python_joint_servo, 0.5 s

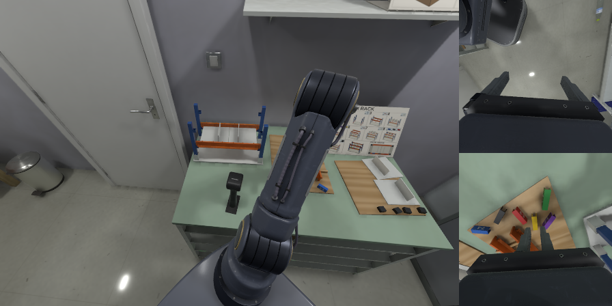R joints 58 17 -17 111 -2 21 4, 175 -601 78, 5 -20 -98, 97 25 0, 19. L joints 43 -29 -22 123 -21 67 -39, 90 440 253, 0 0 -100, -34 94 0, 110. Torso joints 414. Base. Head -45 48. Camera 26 -57 742, 47 -47 -75, -71 -71 0
right.servo_j([1.015, 0.295, -0.297, 1.939, -0.041, 0.371, 0.067])
right.gripper.move(0.019)
left.servo_j([0.746, -0.513, -0.383, 2.150, -0.361, 1.171, -0.678])
left.gripper.move(0.110)
torso.move(0.414)
base.move(0.000, 0.000, 0.000)
head.move(-0.787, 0.842)

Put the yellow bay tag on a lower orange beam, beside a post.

right.servo_j([1.035, 0.323, -0.285, 1.932, -0.025, 0.351, 0.051])
head.move(-0.784, 0.842)
